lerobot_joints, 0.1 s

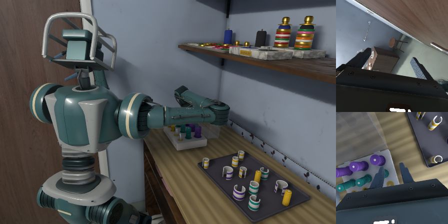R joints 88 67 -87 116 -114 99 105, 451 -366 161, 23 -36 -90, -85 -53 -1, 41. L joints 67 -15 -1 115 44 110 107, 243 329 451, -49 75 -44, 45 -22 -87, 110. Torso joints 347. Base. Camera -659 -573 667, 88 30 -36, 32 -95 1
{"right_j1.pos": 88.5, "right_j2.pos": 66.5, "right_j3.pos": -86.9, "right_j4.pos": 115.7, "right_j5.pos": -114.3, "right_j6.pos": 98.5, "right_j7.pos": 104.8, "right_grip.pos": 37, "left_j1.pos": 67.1, "left_j2.pos": -15.3, "left_j3.pos": -0.6, "left_j4.pos": 115.1, "left_j5.pos": 43.6, "left_j6.pos": 110.4, "left_j7.pos": 107.3, "left_grip.pos": 100, "t1.pos": 347.0, "forward.pos": 0.0, "left.pos": 0.0, "turn_left.pos": 0.0}

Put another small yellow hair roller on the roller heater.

{"right_j1.pos": 87.7, "right_j2.pos": 75.9, "right_j3.pos": -86.1, "right_j4.pos": 118.7, "right_j5.pos": -114.5, "right_j6.pos": 97.0, "right_j7.pos": 100.9, "right_grip.pos": 37, "left_j1.pos": 67.1, "left_j2.pos": -15.3, "left_j3.pos": -0.6, "left_j4.pos": 115.2, "left_j5.pos": 43.6, "left_j6.pos": 110.4, "left_j7.pos": 107.2, "left_grip.pos": 100, "t1.pos": 347.0, "forward.pos": 0.0, "left.pos": 0.0, "turn_left.pos": 0.0}
